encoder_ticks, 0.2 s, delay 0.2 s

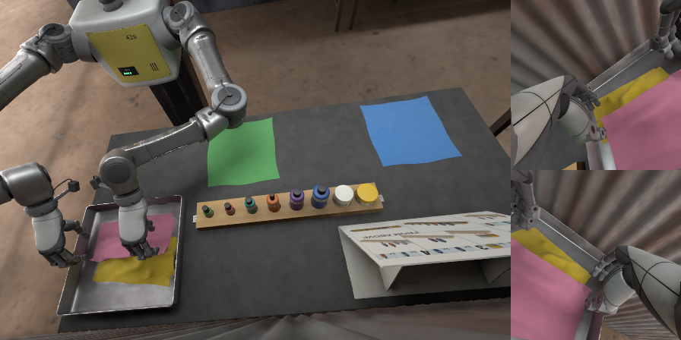R joints 88 43 -75 70 -113 64 -128, 784 -104 94, 2 0 -100, 100 0 2, 45, tips 14 21 134, 25 82 135, 6 82 135, -12 82 132. L joints 72 37 -59 89 46 -81 64, 785 93 95, 2 0 -100, -100 0 -2, 45, tips 14 -20 134, 25 -82 135, 6 -82 135, -11 -82 131. Torso joints 632. Base. Camera 989 464 759, -50 -7 -86, 7 99 -12
3047,2542,1192,2848,762,2778,586,45,14,21,134,25,82,135,6,82,135,-12,82,132,2873,2465,1374,3064,2567,1129,2776,45,14,-20,134,25,-82,135,6,-82,135,-11,-82,131,632,0,0,2048

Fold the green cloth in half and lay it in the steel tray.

3064,2596,1192,2977,758,2823,660,56,12,14,134,25,88,135,6,88,135,-12,88,132,2868,2508,1384,3191,2579,1063,2835,56,12,-13,134,25,-88,135,6,-88,135,-11,-88,131,632,0,0,2048
